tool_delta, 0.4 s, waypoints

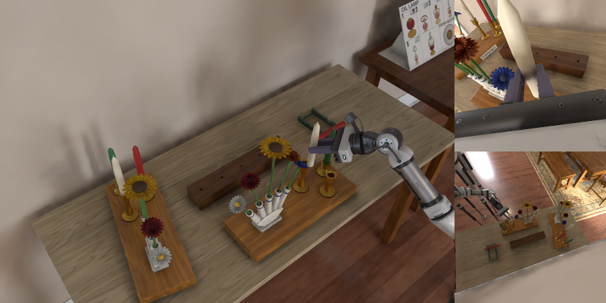R 257 950 941, -84 43 33, 36 0 93, 20. Base. Camera 1202, -1 72 70, 100 1 0

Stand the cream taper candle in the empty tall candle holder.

R496510523500500500480 B500500500
